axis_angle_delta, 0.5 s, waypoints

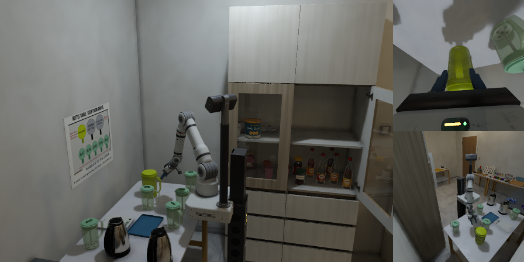R 493 -305 199, 57 -13 -81, 22 98 0, 52. Base. Camera -396 1967 1255, 25 -93 -27, -97 -26 -1

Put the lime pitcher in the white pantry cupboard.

position: 4.9 -1.1 -6.0; rotation: 0.01 0.01 1.00 2.6
base: 0.0 0.0 0.0
